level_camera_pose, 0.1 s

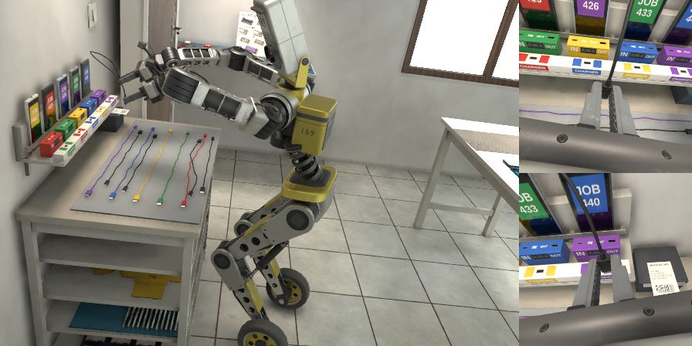R -462 540 1737, -85 52 -5, -11 -9 99, 15. L -384 537 1520, -86 50 5, 11 8 99, 11. Base. Camera 792, 6 45 89, 99 -13 0
R385635684415552495489491599015 L404634630414550505511508599011 B500500500

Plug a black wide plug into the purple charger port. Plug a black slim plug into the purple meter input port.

R379635682411545498497498600000 L401631631410544502503502600000
